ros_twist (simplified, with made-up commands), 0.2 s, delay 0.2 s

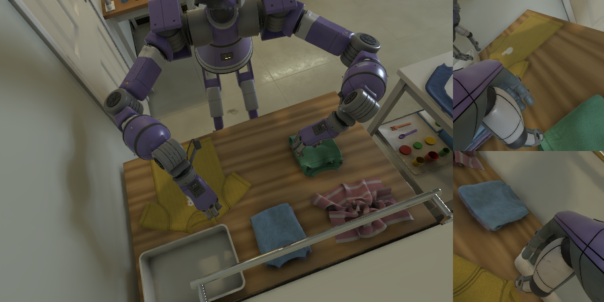R 653 -148 125, 0 0 -100, 85 52 0, 26, tips 15 26 124, 21 68 126, 4 67 126, -12 68 121. L 518 198 126, 0 0 -100, 0 100 0, 37, tips 15 -21 124, 21 -73 125, 4 -73 125, -13 -74 122. Base. Camera 915 -51 872, -51 -2 -86, 15 98 -11

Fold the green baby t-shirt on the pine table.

right_twist: {linear: {x: -0.002, y: -0.018, z: 0.005}, angular: {x: 0.00, y: 0.00, z: 0.00}}
right_gripper: {position: 0.026}
right_thumb: {thumb_x: 0.000, thumb_y: 0.000, thumb_z: 0.000}
right_index: {index_x: 0.000, index_y: 0.000, index_z: 0.000}
right_middle: {middle_x: 0.000, middle_y: 0.000, middle_z: 0.000}
right_ring: {ring_x: 0.000, ring_y: 0.000, ring_z: 0.000}
left_twist: {linear: {x: -0.055, y: 0.034, z: -0.007}, angular: {x: 0.02, y: 0.03, z: -0.61}}
left_gripper: {position: 0.039}
left_thumb: {thumb_x: -0.001, thumb_y: 0.006, thumb_z: 0.000}
left_index: {index_x: 0.000, index_y: -0.005, index_z: 0.000}
left_middle: {middle_x: 0.000, middle_y: 0.000, middle_z: 0.000}
left_ring: {ring_x: 0.000, ring_y: -0.006, ring_z: 0.000}
cmd_vel: {linear: {x: 0.000, y: 0.000}, angular: {z: 0.00}}
